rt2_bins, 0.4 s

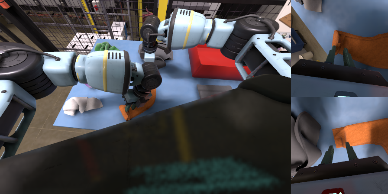R 558 -159 64, 0 1 -100, -95 32 1, 38. L 355 2 47, -8 48 -88, 15 -86 -48, 24. Base. Head -17 63. Camera 174 -19 490, 43 -13 -89, -30 -95 0

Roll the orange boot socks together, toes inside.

0 128 128 128 128 128 128 166 126 141 134 78 120 130 185 128 128 128 128 128
